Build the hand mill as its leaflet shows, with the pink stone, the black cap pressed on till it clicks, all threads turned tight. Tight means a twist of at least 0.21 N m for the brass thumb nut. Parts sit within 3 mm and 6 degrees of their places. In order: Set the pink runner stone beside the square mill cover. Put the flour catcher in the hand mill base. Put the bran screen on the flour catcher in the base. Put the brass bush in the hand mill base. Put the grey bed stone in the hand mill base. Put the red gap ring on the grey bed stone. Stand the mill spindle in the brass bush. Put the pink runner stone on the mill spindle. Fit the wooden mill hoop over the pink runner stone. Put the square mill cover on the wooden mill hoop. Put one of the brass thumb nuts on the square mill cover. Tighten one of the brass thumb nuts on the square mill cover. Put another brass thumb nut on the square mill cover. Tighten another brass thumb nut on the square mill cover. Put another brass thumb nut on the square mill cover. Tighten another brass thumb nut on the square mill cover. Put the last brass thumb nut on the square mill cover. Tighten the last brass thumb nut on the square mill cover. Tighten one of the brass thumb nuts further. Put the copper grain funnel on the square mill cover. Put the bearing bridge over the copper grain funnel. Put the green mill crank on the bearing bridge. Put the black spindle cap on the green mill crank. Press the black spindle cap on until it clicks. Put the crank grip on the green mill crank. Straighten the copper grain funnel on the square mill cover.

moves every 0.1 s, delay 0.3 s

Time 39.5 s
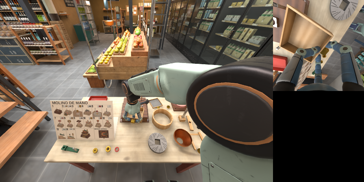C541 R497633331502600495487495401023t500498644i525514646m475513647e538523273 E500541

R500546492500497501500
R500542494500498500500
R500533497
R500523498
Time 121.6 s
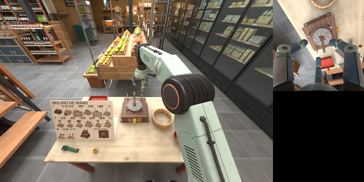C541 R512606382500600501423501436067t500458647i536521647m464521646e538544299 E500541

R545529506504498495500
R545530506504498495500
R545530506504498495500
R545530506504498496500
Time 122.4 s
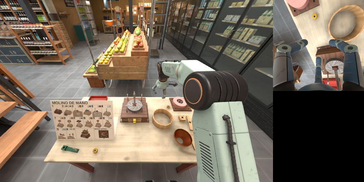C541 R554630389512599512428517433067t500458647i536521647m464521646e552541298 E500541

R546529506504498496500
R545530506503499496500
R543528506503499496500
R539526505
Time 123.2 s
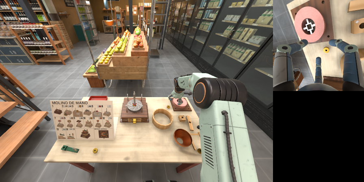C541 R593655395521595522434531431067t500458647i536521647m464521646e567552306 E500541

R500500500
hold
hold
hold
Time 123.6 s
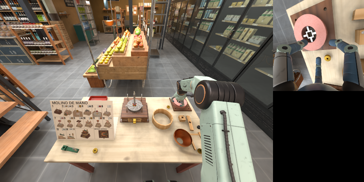C541 R598660395522595523435532431067t500458647i536521647m464521646e569555308 E500541

hold
R500509499500498500500
R500519499500496500500
R501524500500497500500
R501524500500498500500
R500521500
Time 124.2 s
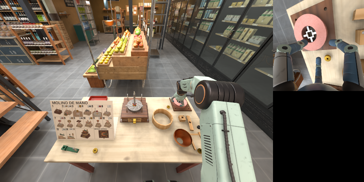C541 R598661395522595524436532431067t500458647i536521647m464521646e569555308 E500541

R500515499
R500508500
hold
Ri501501500
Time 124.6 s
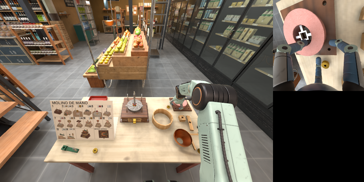C541 R598671395521595524438532428067t500458647i536521647m464521646e570561311 E500541

hold
Rt500505500i496499500m504498500
hold
R500502500t500505500m504498500
Rt500499500i496499501m500499500
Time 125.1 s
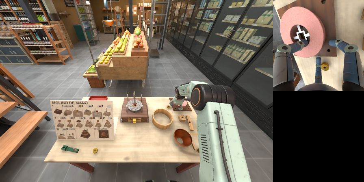C541 R598673395521595524438532428067t500458647i536520646m464521646e570562311 E500541

Rt500499500i497499501m499500500
Ri496498501
hold
Ri496498500
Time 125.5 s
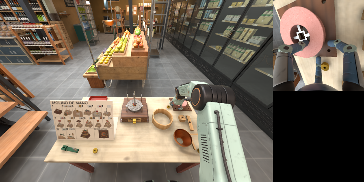C541 R598673395521595524438532428061t500460647i532518646m466520646e570561311 E500541

Ri495498500
hold
Ri496499500
Ri496499500
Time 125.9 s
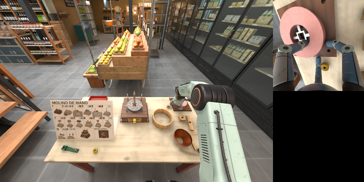C541 R598673395521595524438532428059t500460647i529516646m465520646e570562311 E500541

Ri496499500
Ri496498500
Ri496498500
Ri496498500
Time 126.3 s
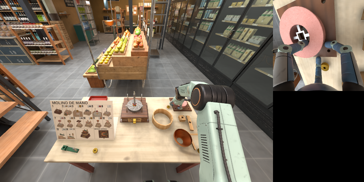C541 R598673395521595524438532428056t500460647i524514646m465520646e570562311 E500541

Ri496498500
Ri496498500
Ri496498500
Ri496498500
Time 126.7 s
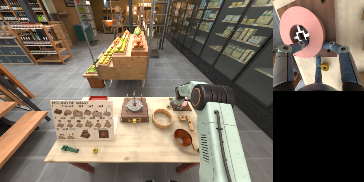C541 R598673395521595524438532428053t500460647i520512646m465520646e570561311 E500541

Rt500501500i500499500m501500500
Rt500515496i485491491m517490495
Rt500528490i472483479m532482486
Rt500536484i464478468m542476476
Rt500534485i471477472m532481480
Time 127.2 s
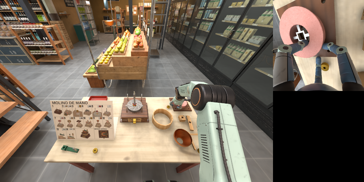C541 R598673395521595524438532428050t500460647i517510647m466520646e570561311 E500541

Rt500535484i476476475m518486488
Ri478476477
hold
hold
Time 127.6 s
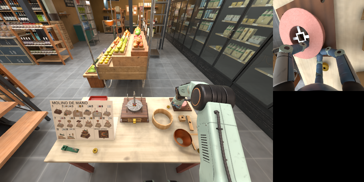C541 R598673395521595524438532428025t500465646i501512640m490510638e570562311 E500541

R499496501
R498491501
R492482499i479475475m518485486
R483474496t500533485i479474475m519484485
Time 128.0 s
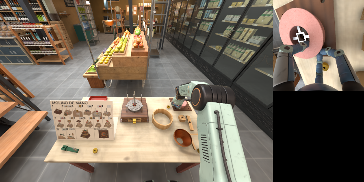C541 R598673395520595523438531428025t500465646i501512641m490510639e571562311 E500541

R471466494502500498500
R462465492
R459466491501500498500
R458468491
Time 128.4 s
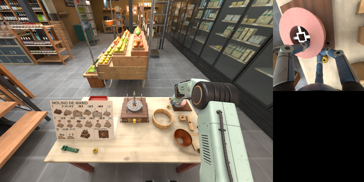C541 R592666394520595523438531428025t500466646i500513641m489511640e568557309 E500541

R459468491
R458467491500501499500
R458467490
R458467491i480473475m520484484
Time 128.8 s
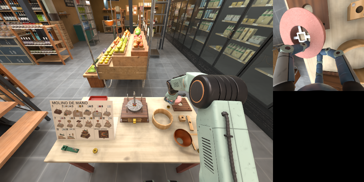C541 R575652390521595524438532428025t500466646i499513641m489511640e560546302 E500541

R458467491
R458467491500500498500
R459468491
R458467491
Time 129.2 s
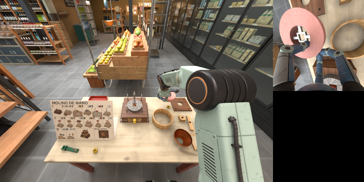C541 R557639385522595523438531428025t500466646i499513641m489511640e552538296 E500541

R459467491
R458467491501501499500
R459468491
R458468490500500498500
